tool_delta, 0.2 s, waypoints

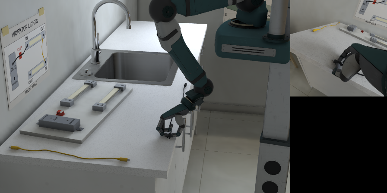R 93 823 1590, -9 90 -42, -99 -3 15, 1, tips 19 35 105, 19 57 107, 6 43 69. Base. Camera 818, 0 38 93, 100 0 0

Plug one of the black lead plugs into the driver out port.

R502501503494514510499t500501500i500498499m500500497 B500500500
